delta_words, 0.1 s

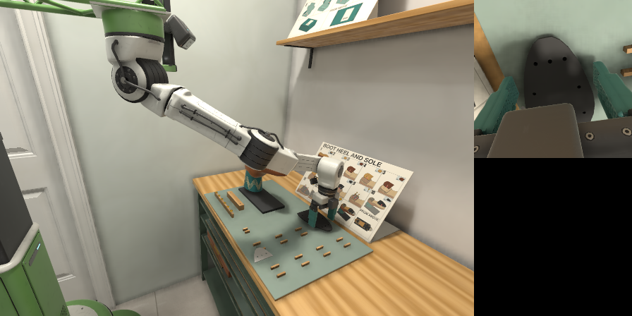R 351 527 729, 0 100 0, -90 0 -44, 94. Base. Camera 1365, 1 35 94, 100 -2 0

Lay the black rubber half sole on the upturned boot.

R down 6 tipaway 0 B500500500
